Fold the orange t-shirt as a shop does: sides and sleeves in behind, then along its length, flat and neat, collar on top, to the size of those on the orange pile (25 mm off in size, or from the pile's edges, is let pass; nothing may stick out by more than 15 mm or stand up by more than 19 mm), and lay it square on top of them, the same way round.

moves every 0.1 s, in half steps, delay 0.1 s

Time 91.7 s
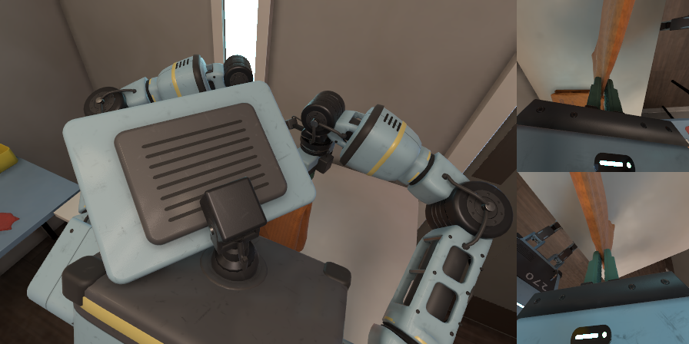C545 R530634367500600500565500576007e591598323 L485633406501600500435501424008e413600389

R497500505500486500500e496494500 L476500482500486500500
R497500505500486500500 L478498483500486500500
R495500504501486498500e492486498 L479498481499486502500
R494500503500488500500 L480500482499488502500
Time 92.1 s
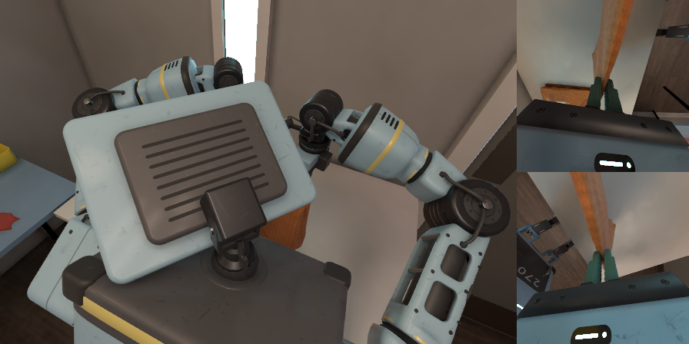C545 R529634368500600500556500583007e589597323 L480633402501600501444501417008e407600387

R494498503500490500500 L483500486500488500500
R495500504500490500500e495496502 L485500487500490500500
R496500502500490500500 L485500487500490500500
R496500502500490500500 L486500488500490500500
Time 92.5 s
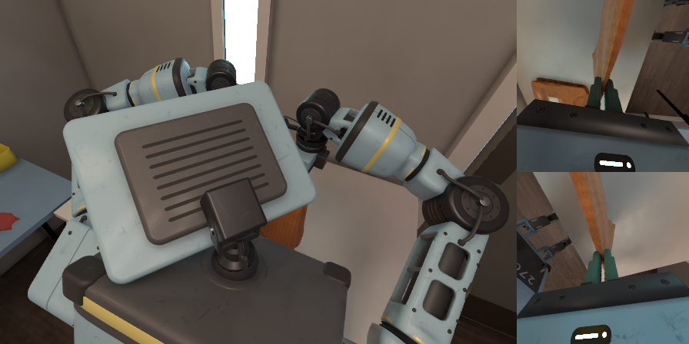C545 R528634369500600500550500587007e588596323 L476633398500600500451501413008e403600386

R495498502500492500500 L488498489500492500500
R497500501500494500500 L490498490499494502500
L494500494
R500500500
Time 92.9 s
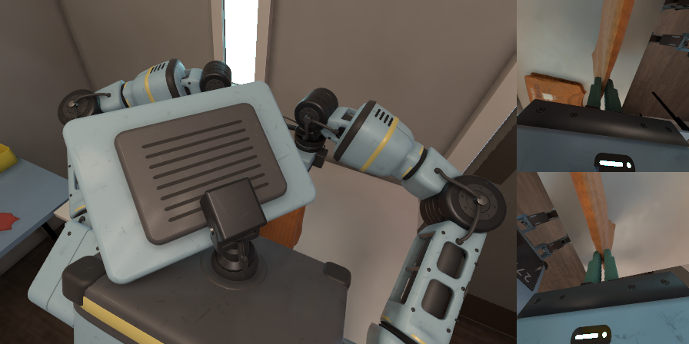C545 R527634369500600500545500589007e587596324 L474633396500600500455500410008e401600385

hold
hold
hold
hold
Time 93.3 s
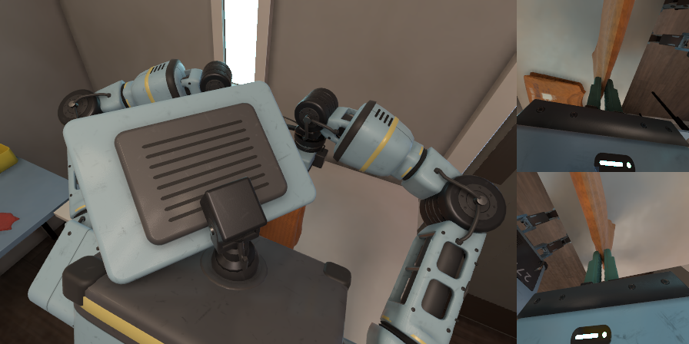C545 R527634369500600500545500589007e587596324 L474633396500600500456500410008e401600385

hold
hold
hold
hold
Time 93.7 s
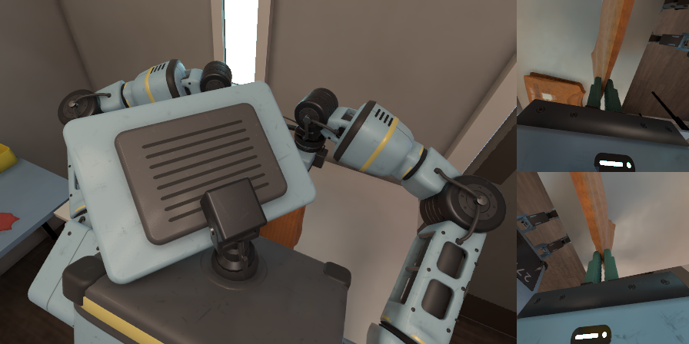C545 R527634369500600500545500589007e587596324 L474633396500600500455500410008e401600385

hold
hold
hold
hold
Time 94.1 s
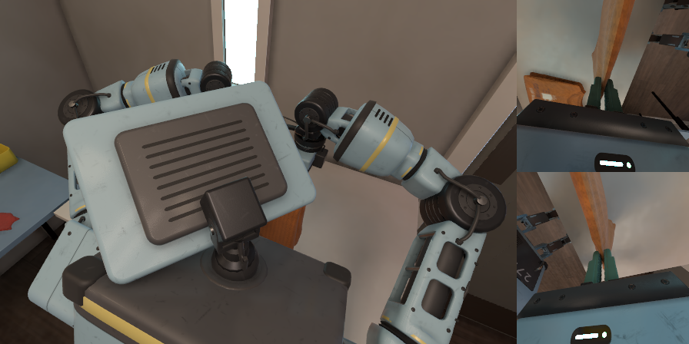C545 R527634369500600500545500589007e587596324 L474633396500600500455500410008e401600385

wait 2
B500501500
B500504500
B500507500
B500510500
B500513500
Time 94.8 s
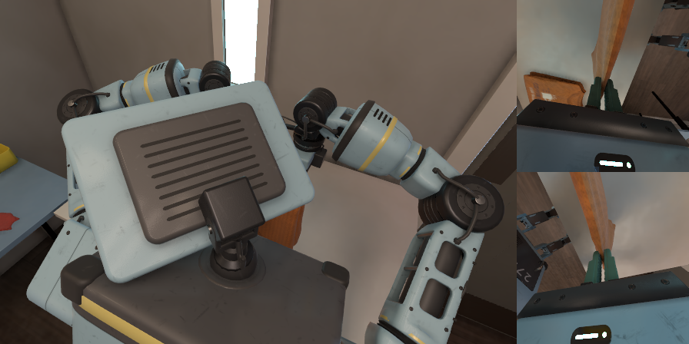C545 R526634370500600500545500589007e586596325 L473633396500600500455500410008e399600386

B500516500
B499519500
L497500501 B499521500
B500523500
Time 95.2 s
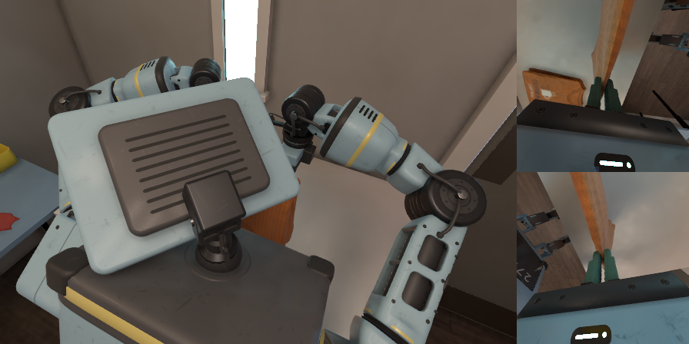C545 R519634373500600500545500589007e580596327 L466633399500600500455500410008e393600388

B500526500
B500528500
B500530500
B500532500
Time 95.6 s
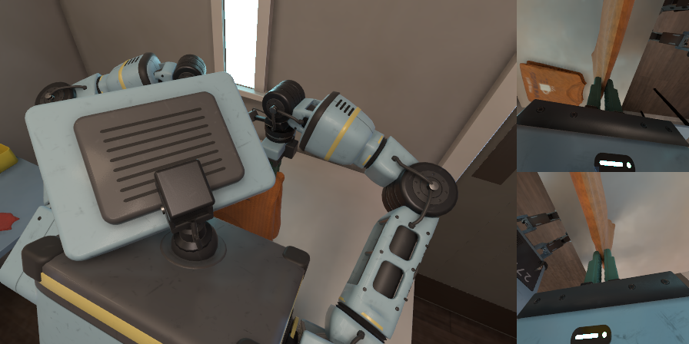C545 R509634377500600500545500589007e569596332 L456633404500600500455500410008e383600393

B499534500
B499535500
B500537500
B500538500
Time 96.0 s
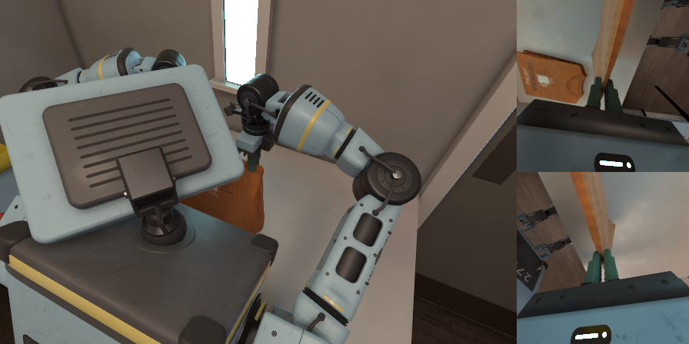C545 R496634383500600500545500589007e556596337 L442633409500600500455500410008e369600398

B500538501
B499539501
B499539500
B500539500
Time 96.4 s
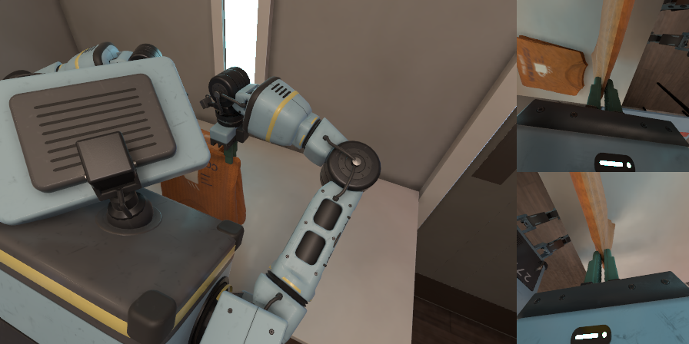C545 R480634390500600500545500589007e540596344 L427633416500600500456500410008e353600405

B500539500
B500539500
B499539500
B499538500
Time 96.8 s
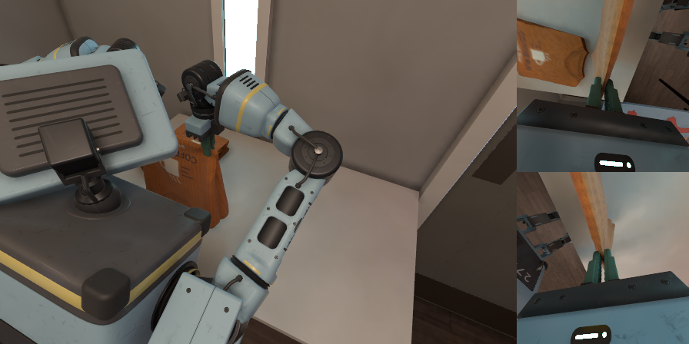C545 R464634396500600500545500589007e525596351 L411633423500600500456500410008e338600412

B500536500
B500535500
B500534500
B500532500
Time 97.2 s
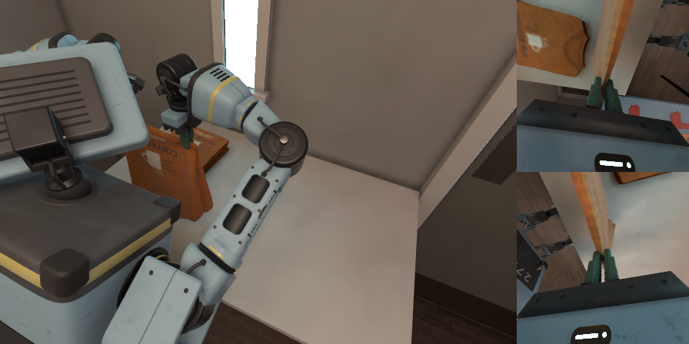C545 R449634403500600500545500589007e510596357 L396633429500600500456500410008e323600418

B499530500
B499528500
B500526500
B500524500
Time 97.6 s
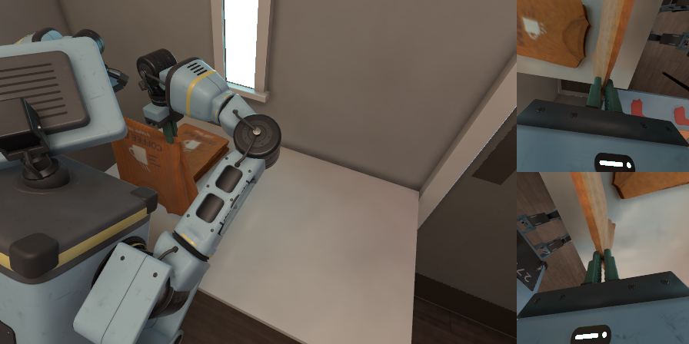C545 R437634408500600500545500589007e497596363 L383633434500600500456500410008e310600423

B500522500
B500519500
B500516500
B500513500
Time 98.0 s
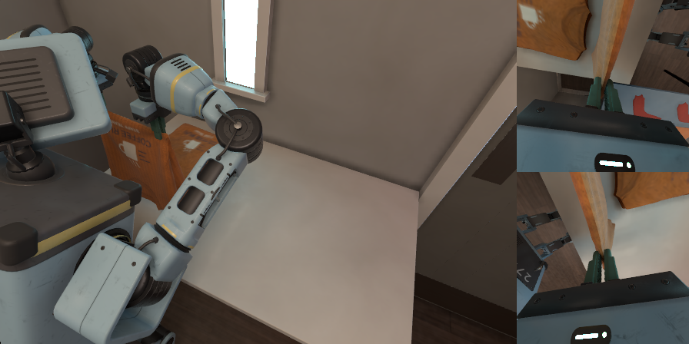C545 R428634412500600500545500589007e489596367 L375633438500600500456500410008e302600427

B500510500
B500507500
B500504500
hold
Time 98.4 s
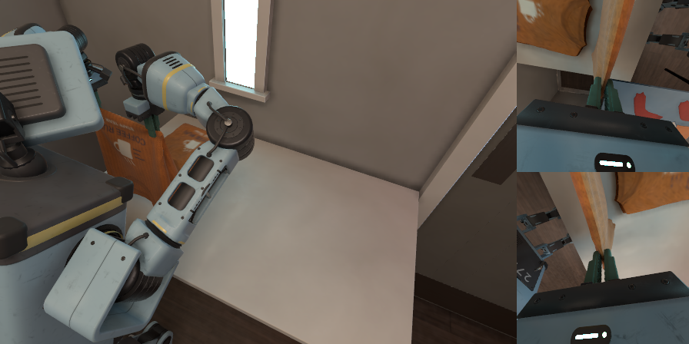C545 R424634414500600500545500589007e484596368 L370633440500600500456500410008e297600429

hold
hold
hold
hold
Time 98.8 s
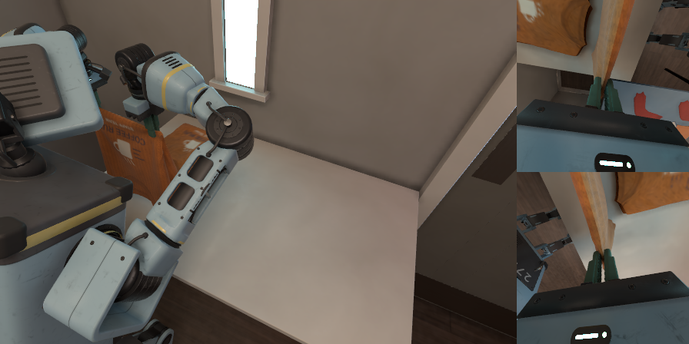C545 R424634414500600500545500589007e484596368 L370633440500600500456500410008e297600429

hold
hold
hold
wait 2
R494502499 L496502500
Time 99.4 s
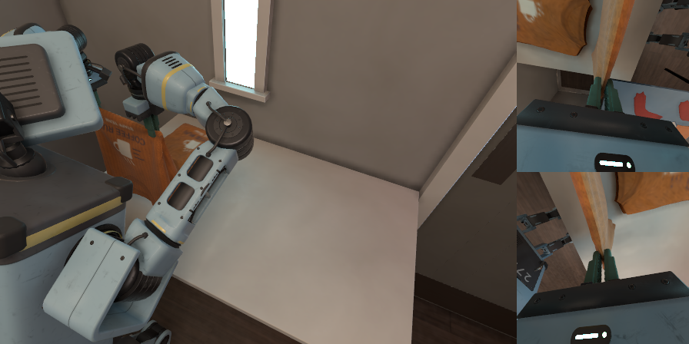C545 R423634414500600500545500589007e484596368 L370633440500600500456500410008e297600429

R490504497 L489502499
R484506496 L485504498
R481506496 L483506497
R481510496 L483510497500502500500
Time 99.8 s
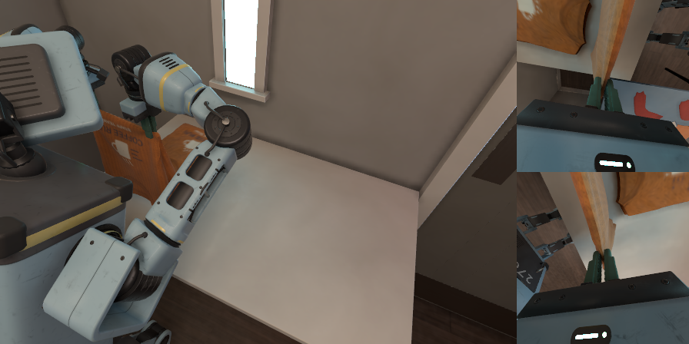C545 R421635413500600500545500589007e483596369 L368634440500600500456500410008e295601429

R483512497500502500500 L482512499
R483516502 L483516502
R482520504 L484518505
R484526505 L485524505
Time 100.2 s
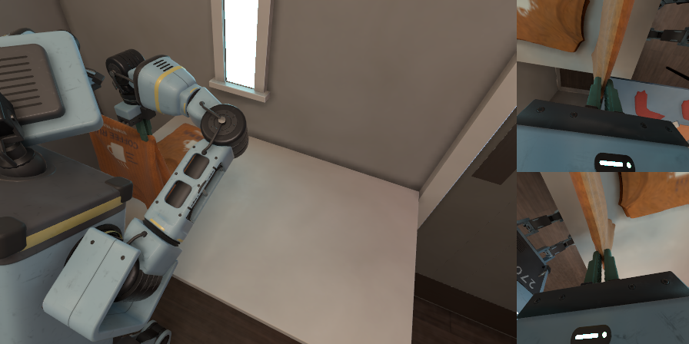C545 R417638413500600500546500589007e481596371 L364637440500600500455500411008e291603428

R487530506 L487528506
R497528510 L495530509
R502526513 L502526513
R507524520 L507524520
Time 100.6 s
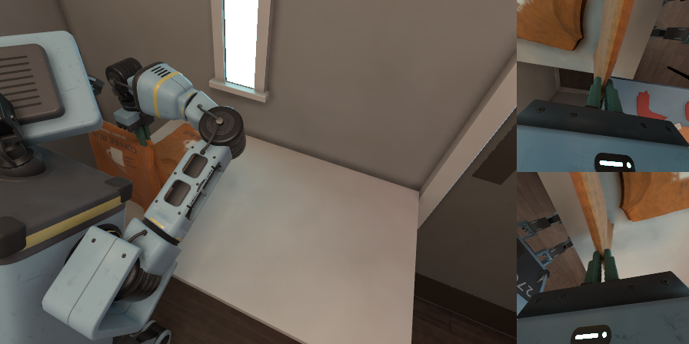C545 R415644415500600500546500589007e480599373 L362644442500600500455500411008e289607428

R510522527 L510520527
R514518528 L513518530e512502507
R514514528 L514514528e515498506
R514510528 L515510527
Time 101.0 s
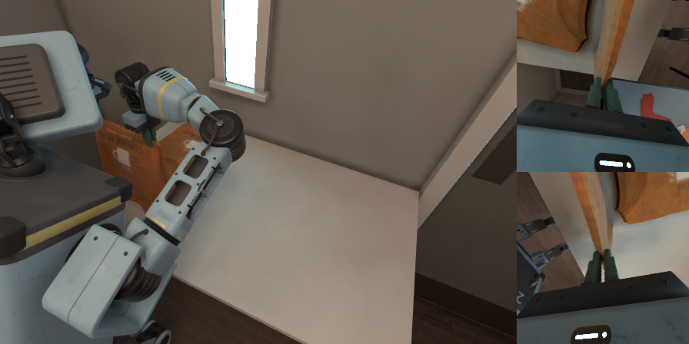C545 R417649420500600500546500589007e479602375 L364648447500600500455500411008e291609430

R515508527 L514508528
R515504527 L514506528
R515506529 L514506528
R515506529 L515504529
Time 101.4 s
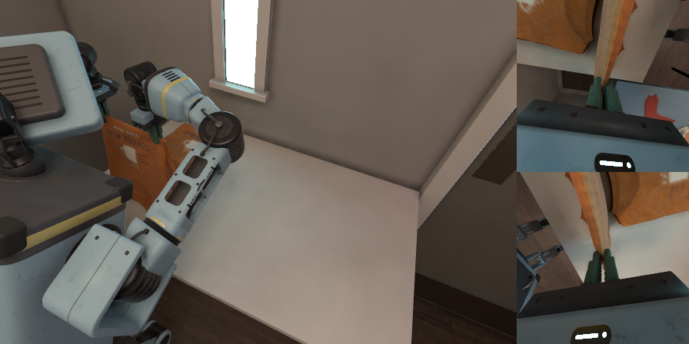C545 R420650426500600500545500589007e479604376 L367650453500600500455500411008e295609431

R515504529 L517504530
R515504529 L515504529
R515504529 L515504529
R515504529 L515504529
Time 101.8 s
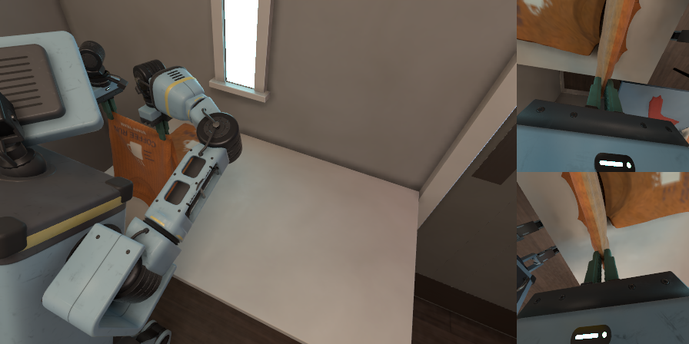C545 R424652433500600500545500589007e477606377 L371651460500600500455500411008e299610433

R515504529 L515504529e520496505
R515506529 L515504529e522498506
R515504529 L515504529e520500505
R515504529 L515506529e520502505
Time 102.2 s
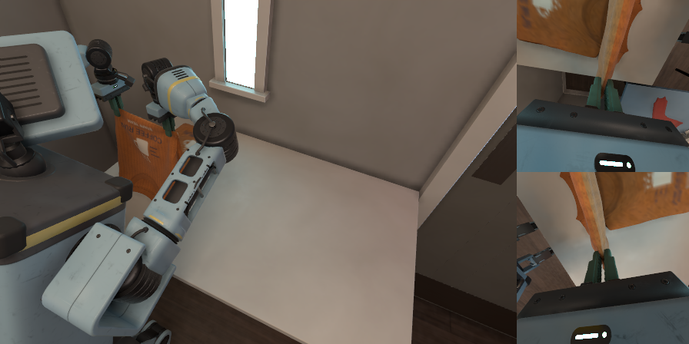C545 R427653439500600500545500589007e475608379 L374652467500600500455500411008e305610435

R514506528500500500500 L515506529e525500505
R514504528 L515504529
R515506529 L514504528
R514500528 L514500528
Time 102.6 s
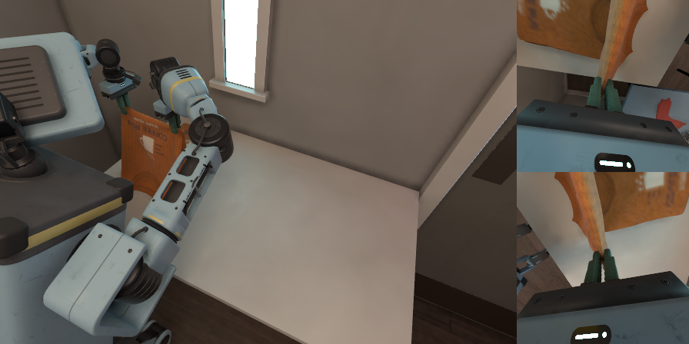C545 R430654446500600500546500589007e471610381 L377653473499600500455500411008e310610436

R513506526 L513506526
R514504524 L513504526
R510504522 L512502523
R510502519 L510502519
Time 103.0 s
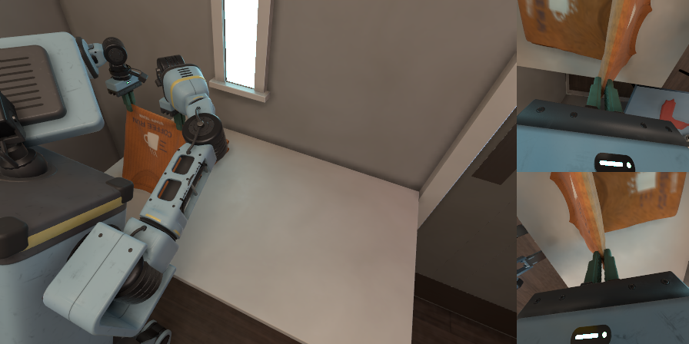C545 R433655452500600500545500589007e467611383 L380654479500600500455500411008e316611437

R507502516 L507502516
R506502513 L506502513
R506502510 L506502510
R503500506
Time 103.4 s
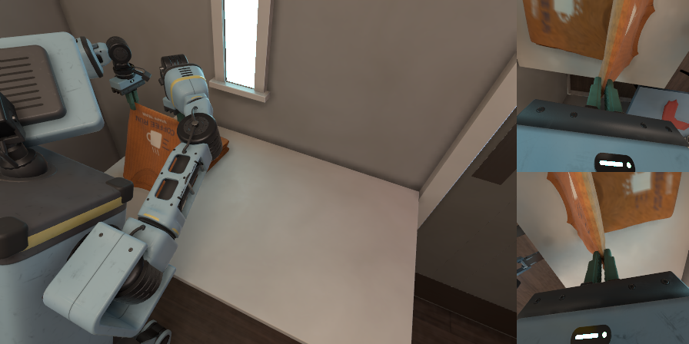C545 R435655455500600500546500589007e464612384 L382654482500600500455500411008e320611438

hold
hold
hold
hold
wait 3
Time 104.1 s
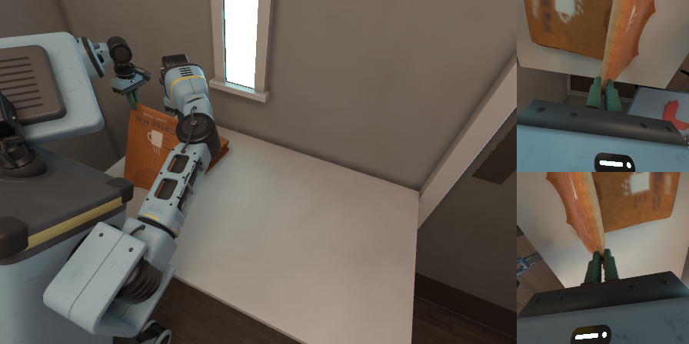C545 R435655455500600500546500589007e463612385 L382654482500600500455500411008e320611438

hold
R499500497 L499500497 B502500500
R498500495 L498500495 B503500500
R498500492 L498500495 B504500501
R497500489 L498500492 B505501501
R496498486 L496498486 B506501501
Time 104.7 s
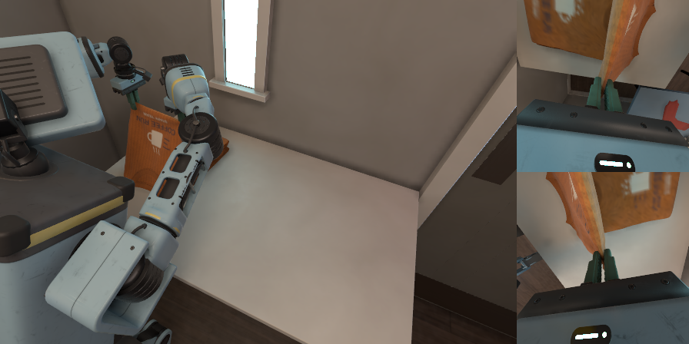C545 R435655455500600500545500589007e465612385 L382654483500600500455500411008e320611439

R496500486 L496500486500502500500 B507500500
R495500484e517490491 L495500484 B508500501
R496500482 L496500482 B510500501
R496500479500502500500 L495500481 B511500501
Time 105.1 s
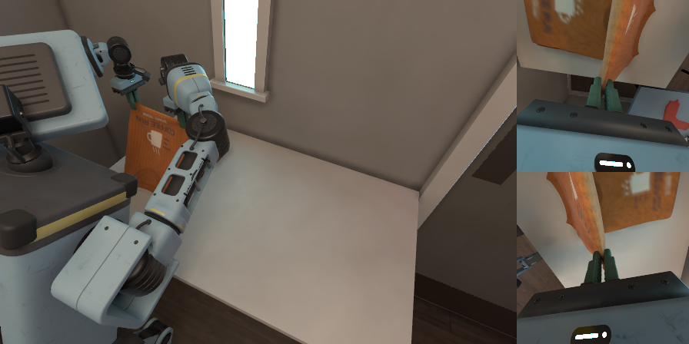C545 R435655455500600500545500589007e469610387 L382654482500600500454500411008e318611441

R494502478 L493502480 B511501501
R495500476 L494500478 B512501501
R491498474 L493498475 B513501501
R492500473 L494500474e478496494 B514500502
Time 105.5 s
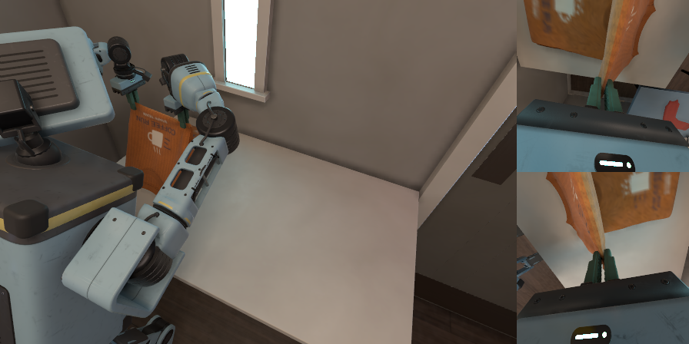C545 R435655455500600500546500589007e475609390 L382654482500600500454500411008e315611445

R492500473 L492500473 B514500502
R493500471 L492500473 B515501502
R493502468 L492502470498502499500 B515501501
R490498469500502500500 L489498471 B516501501
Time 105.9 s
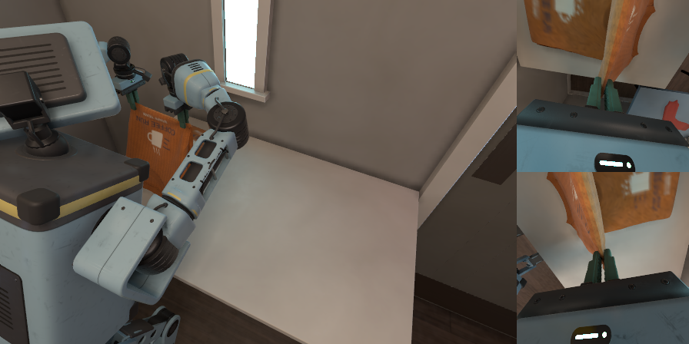C545 R435656455500600500545500589007e481608394 L382655482500600500455500411008e313611450

R490500469 L490498469 B516501502
R493500468 L493500468e482490492 B517500502
R491498467 L493500468e487494495 B517500502
R492498466 L491498467e482500495 B517501502
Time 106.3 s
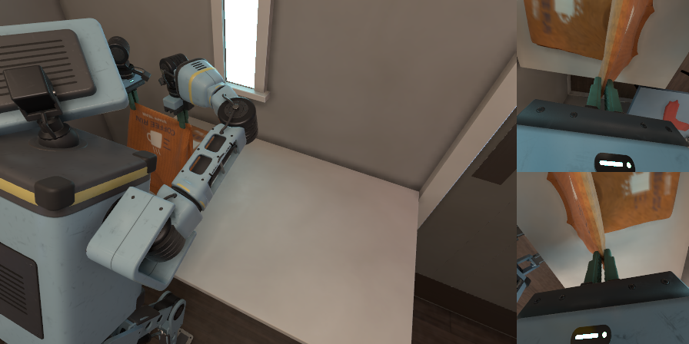C545 R435656455500600500546500589007e487608399 L382655482501600500454500411008e310610455

R491498467 L490498469e482500495 B517501502
R489500466 L488500468500502500500e485496494 B517501502
R491500467498502499500 L490500469 B517501502
R493500468 L493500468 B516501501
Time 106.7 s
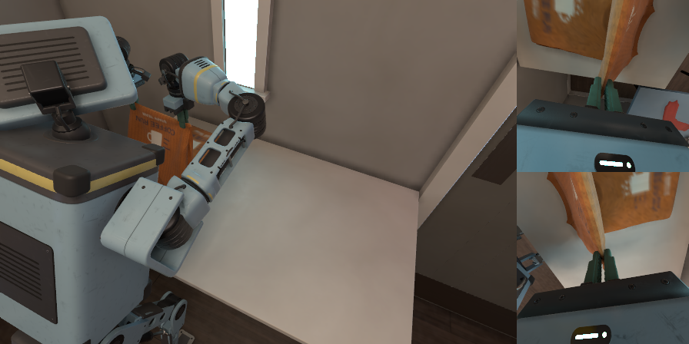C545 R434655455500600501545500589007e493607404 L382654482500600500454501411008e308610460

R493500468 L492498470 B516500501
R491500467 L492500470 B516500502
R492498470 L493500471 B516501502
R492500473 L492500473499500502500 B515501502
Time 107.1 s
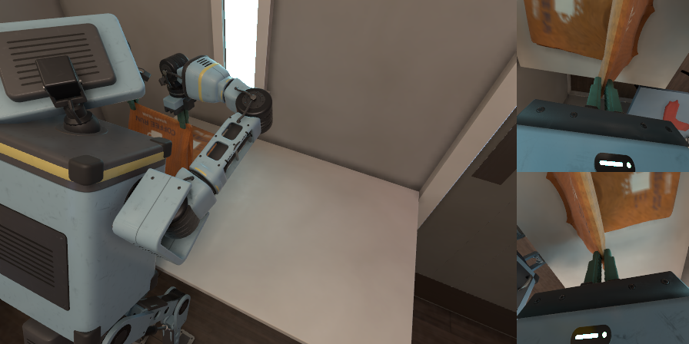C545 R435655455500600500546500589007e497606410 L382654482500600500454501411008e307610465

R491500472 L490498473 B514501501
R492500470 L492498473 B514500501
R494500474500502500500 L493500475500502500500 B513500501
R495500476 L494500478 B512500502
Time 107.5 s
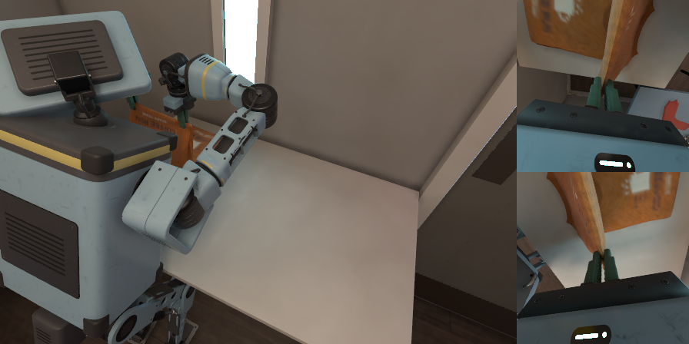C545 R435655455500600500545500589007e501606415 L382654482500600500455500411008e307610470

R494500478 L494500478 B511501502
R493500480 L493498480 B510501501
R495500481 L494500483 B509501501
R495498484 L495500484 B509500501
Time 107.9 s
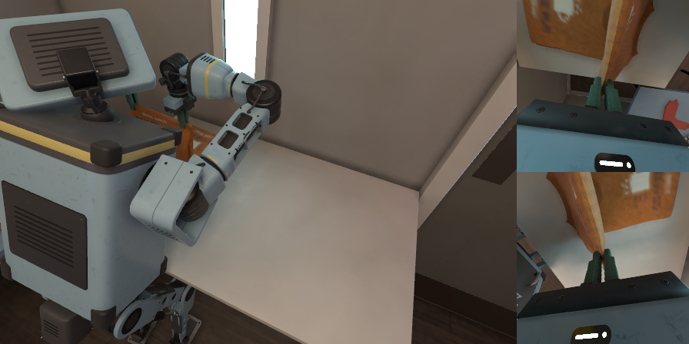C545 R435656455500600500546500589007e503605419 L382654482500600500454500411008e306610473

R496500486 L496500486 B508500501
R498500487 L497498489e498492496 B506500500
R497500489 L496500491 B505500500
R496498491 L498500492 B504500500
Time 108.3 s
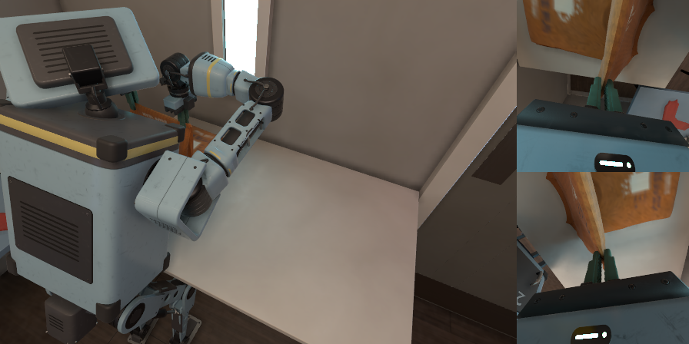C545 R435656455500600500546500589007e505605422 L382654482500600500454500411008e306610476

R498502495 L498502495 B503500501
R499500497 L499498497
hold
hold
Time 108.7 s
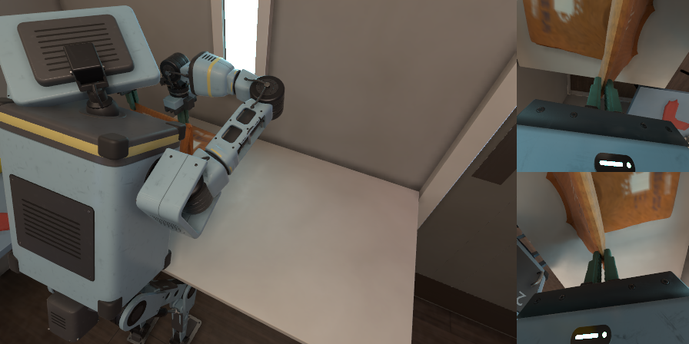C545 R435656455500600500545500589007e505604424 L382654482500600500455500411008e306609477

hold
hold
hold
hold
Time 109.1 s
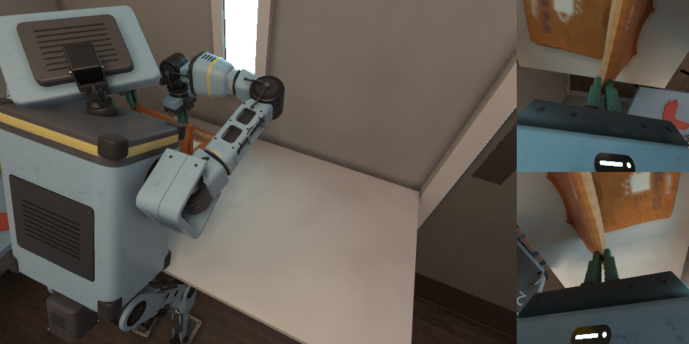C545 R435655455500600500545500589007e505604423 L382654482500600500455500411008e306609476

hold
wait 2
R502502504 L502502504
R505506507 L505506507
R509508512 L507508511
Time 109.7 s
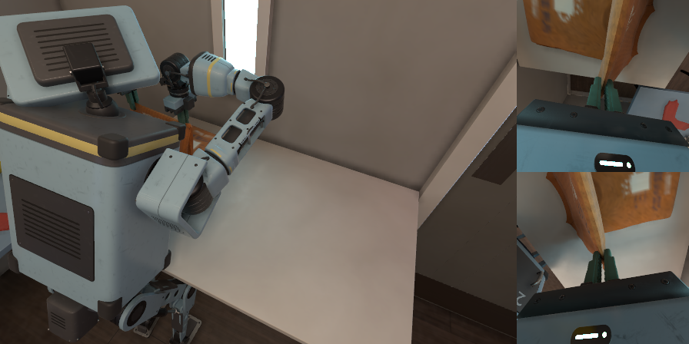C545 R435656456500600500545500589007e505604424 L382655483500600500455500411008e306609477

R510510515 L510510515
R512510516 L511512518
R511512518 L511514518
R511514520 L511514520
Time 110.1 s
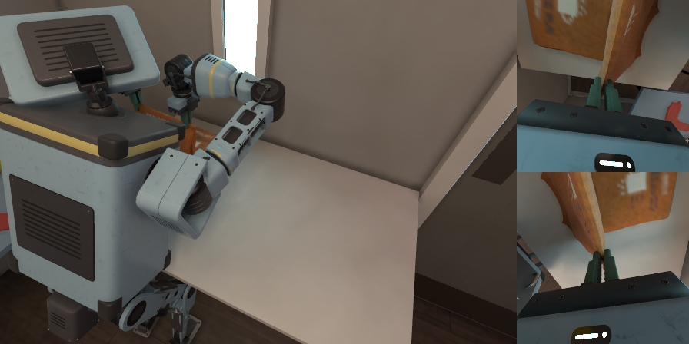C545 R437658459500600500545500589007e506606424 L384657486500600500454500411008e308610478

R515516522 L512516523
R516518525 L514518524
R517520526 L517520526
R517522526 L516522528
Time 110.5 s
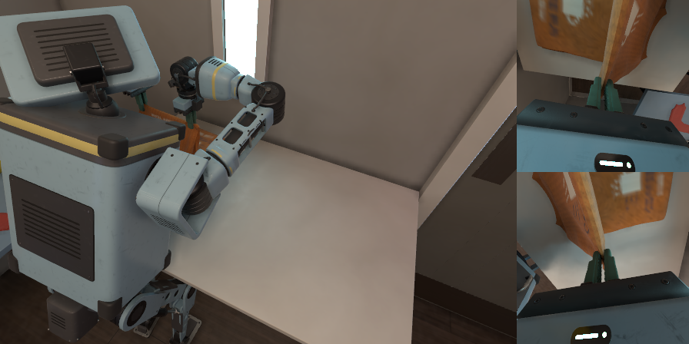C545 R440662464500600500545500589007e506609424 L387661491500600500455500411008e311612480

R516522528 L517522526
R516522528 L517522526
R516522528 L516522528e517506507
R516524525 L515524527e515506506
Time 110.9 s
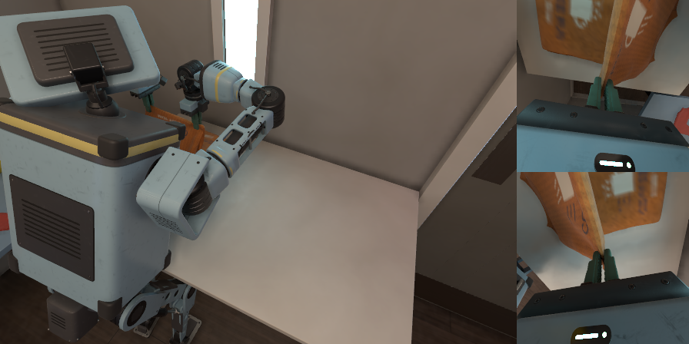C545 R444667470500600500545500589007e507612425 L391666497500600500455500411008e315615482

R516524525500502500500 L515524527e517510507
R516524525 L516524525e515508506
R515526527 L516526525
R513526526 L515526527
